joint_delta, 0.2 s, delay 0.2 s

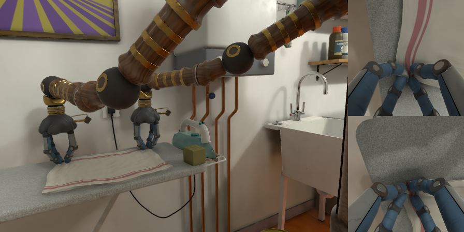R joints -49 56 32 34 -26 -84 -94, 701 271 900, 1 2 -100, -57 82 1, 19, tips 0 -13 180, 21 1 179, 1 26 180, -14 1 180. L joints 45 42 -29 59 19 -97 24, 713 620 899, 0 0 -100, -72 -69 0, 17, tips 0 24 179, 21 1 179, 0 -12 180, -18 1 178. Torso joints 501. Camera -236 591 1181, 88 -44 -15, -45 -89 -4

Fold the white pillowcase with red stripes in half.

R499497499498499503501481t500530478i459499471m499457471r543499466 L501498499499499502500483t500470481i460499469m500541465r541499469
